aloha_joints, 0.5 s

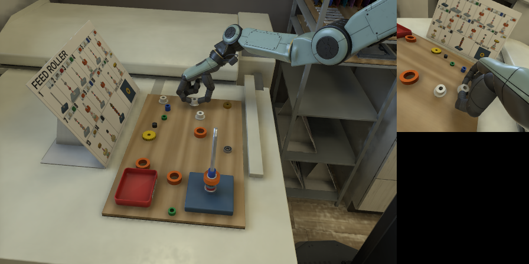R joints 50 36 44 41 -66 -53, 599 -392 31, 6 27 -96, 100 -9 3, 8, tips 22 36 129, 24 74 131, 8 53 77, -13 50 69. Torso joints 830. Base. Camera 660 532 663, -7 -77 -64, -100 6 3
[0.879, 0.630, 0.766, 0.720, -1.148, -0.926, 0.07, 0.022, 0.036, 0.129, 0.024, 0.074, 0.131, 0.008, 0.053, 0.077, -0.013, 0.050, 0.069, 0.830, 0.000, 0.000, 0.000]

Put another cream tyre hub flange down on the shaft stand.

[0.810, 0.444, 1.230, 0.643, -1.323, -0.684, 0.00, 0.023, 0.043, 0.126, 0.025, 0.066, 0.128, 0.008, 0.054, 0.076, -0.013, 0.052, 0.067, 0.830, 0.000, 0.000, 0.001]
